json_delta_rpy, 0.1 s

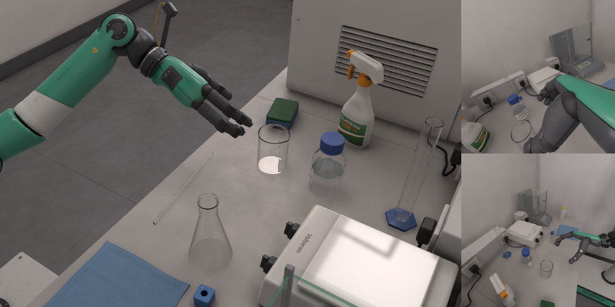R 461 448 177, 51 56 -65, 76 -65 4, 96, tips 21 0 153, 30 116 154, 6 117 154. Camera 887 -217 727, -41 64 -65, 84 54 0

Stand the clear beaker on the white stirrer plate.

{"arm": {"position": {"x": -0.4, "y": 0.2, "z": -10.4}, "rotation": {"roll": 2.6, "pitch": -0.6, "yaw": -2.2}}}
